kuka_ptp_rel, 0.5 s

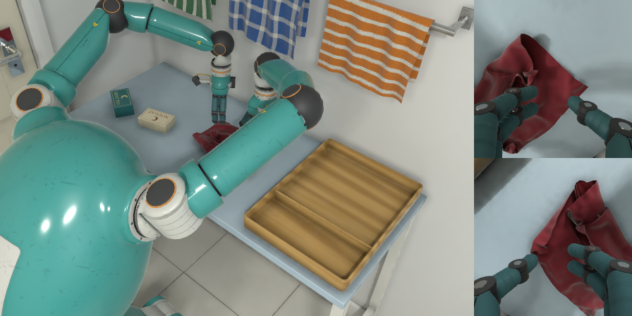R joints 142 51 -110 86 -59 73 91, 557 -90 63, -7 3 -100, -80 60 7, 36, tips 0 -27 145, 12 26 147, -12 26 147. L joints 142 47 -108 83 -60 74 92, 559 63 65, -6 -2 -100, 81 58 -6, 36, tips 0 27 146, 12 -26 146, -12 -25 147. Torso joints 309. Base. Camera -294 -730 966, 56 47 -68, 65 -76 1

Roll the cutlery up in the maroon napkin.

R: PTP_REL {A1 0.72, A2 -1.14, A3 -1.72, A4 -1.71, A5 0.68, A6 -1.18, A7 12.25}
R: GRIP(35.6)
L: PTP_REL {A1 1.52, A2 -0.80, A3 -3.09, A4 -1.15, A5 1.43, A6 -2.04, A7 11.85}
L: GRIP(35.4)
